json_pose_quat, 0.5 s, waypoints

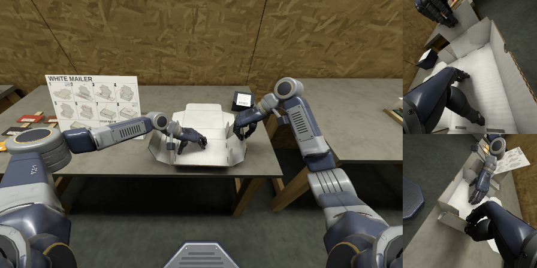R 516 -173 121, -1 -9 -100, 12 99 -9, 0, tips 14 40 124, 23 52 124, 5 53 126, -10 43 56, -22 42 51. L 530 42 13, 1 -2 -100, -29 96 -2, 96, tips 16 16 122, 21 -103 125, 3 -111 123, -13 -107 121, -28 -103 103. Base. Head 0 48. Camera 107 -2 590, 67 0 -74, 0 -100 0
{"right": {"position": [0.516, -0.173, 0.121], "rotation": [0.003, -0.061, -0.997, 0.043], "gripper": 0.000, "thumb": [0.014, 0.040, 0.124], "index": [0.023, 0.052, 0.124], "middle": [0.005, 0.053, 0.126], "ring": [-0.010, 0.043, 0.056], "little": [-0.022, 0.042, 0.051]}, "left": {"position": [0.530, 0.042, 0.013], "rotation": [0.004, -0.147, 0.989, -0.012], "gripper": 0.096, "thumb": [0.016, 0.016, 0.122], "index": [0.021, -0.103, 0.125], "middle": [0.003, -0.111, 0.123], "ring": [-0.013, -0.107, 0.121], "little": [-0.028, -0.103, 0.103]}, "base": [0.000, 0.000, 0.000], "head": [0.000, 0.836]}

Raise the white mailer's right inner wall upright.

{"right": {"position": [0.518, -0.178, 0.119], "rotation": [0.002, -0.065, -0.997, 0.034], "thumb": [0.018, 0.059, 0.116], "index": [0.022, 0.046, 0.122], "middle": [0.005, 0.038, 0.117], "ring": [-0.010, 0.043, 0.055], "little": [-0.021, 0.041, 0.051]}, "left": {"position": [0.528, 0.046, -0.005], "rotation": [-0.004, -0.144, 0.990, -0.001], "gripper": 0.093, "thumb": [0.015, 0.006, 0.125], "middle": [0.004, -0.105, 0.126], "little": [-0.028, -0.104, 0.102]}}
